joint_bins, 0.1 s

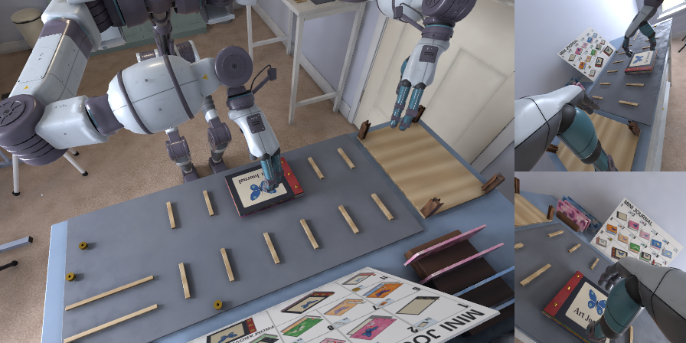R joints 119 24 -81 111 49 -96 80, 727 76 885, 0 -4 -100, 100 1 0, 83, tips 21 9 153, 33 113 155, 9 112 154. L joints 104 76 -55 93 103 -71 -29, 733 490 941, 0 0 -100, -72 69 0, 119, tips 22 14 152, 30 -130 154, 6 -130 154. Torso joints 290. Base. Camera 1129 -100 1449, -56 23 -80, 41 91 -3

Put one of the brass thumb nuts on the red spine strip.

127 137 129 134 128 128 128 137 128 131 128 128 126 128 128 125 128 128 128 128 128 128 128 128 255 128 128 128 128 128 128 128 128 128 128 128 128 128
